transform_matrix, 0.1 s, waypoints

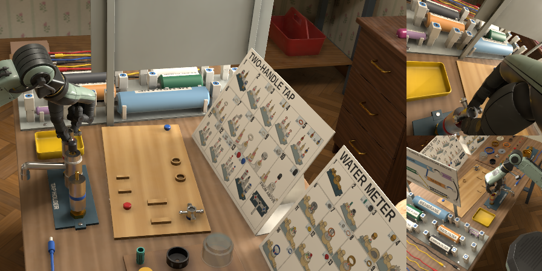R 441 211 137, 0 0 -100, 52 86 0, 5, tips 20 39 148, 21 73 149, 9 54 76, -13 52 67. Base. Camera 620 -978 929, 10 83 -55, 99 -6 9
matrix: -0.855 0.518 0.004 0.441 0.518 0.855 0.000 0.211 -0.004 0.002 -1.000 0.137; gripper: 0.005; thumb: 0.020 0.039 0.148; index: 0.021 0.073 0.149; middle: 0.009 0.054 0.076; ring: -0.013 0.052 0.067
base: 0.000 0.000 0.000

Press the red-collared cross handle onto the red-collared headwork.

matrix: -0.854 0.521 0.001 0.441 0.521 0.854 0.004 0.211 0.002 0.004 -1.000 0.128; gripper: 0.000; thumb: 0.025 0.072 0.135; index: 0.027 0.042 0.136; middle: 0.008 0.054 0.076
base: -0.001 0.000 0.000
